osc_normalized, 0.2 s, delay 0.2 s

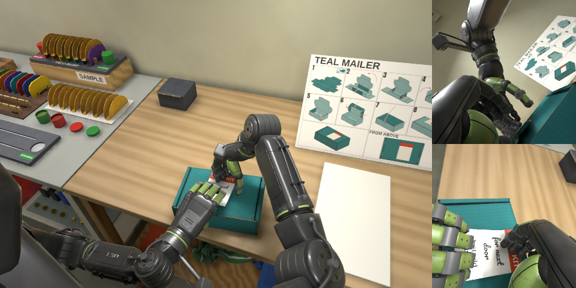R 499 57 935, -24 -14 -96, 25 95 -20, 63, tips 15 8 124, 21 86 125, 4 86 125, -12 86 121, -27 88 109. L 431 46 948, 81 21 -55, -58 17 -79, 26, tips 15 -26 124, 21 -67 125, 4 -67 125, -13 -67 122, -28 -69 109. Base. Camera 97 -259 1580, 55 47 -69, 60 -80 -7

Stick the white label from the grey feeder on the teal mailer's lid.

[-0.002, -0.002, 0.001, 0.000, 0.000, 0.000, -0.35, 0.000, 0.000, 0.000, 0.000, 0.000, 0.000, 0.000, 0.000, 0.000, 0.000, 0.000, 0.000, 0.000, 0.000, 0.000, -0.045, 0.047, 0.024, -0.147, 0.063, 0.018, 0.46, 0.000, 0.000, 0.000, 0.000, 0.000, 0.000, 0.000, 0.000, 0.000, 0.000, 0.000, 0.000, 0.000, 0.000, 0.000, 0.000, 0.000, 0.000]
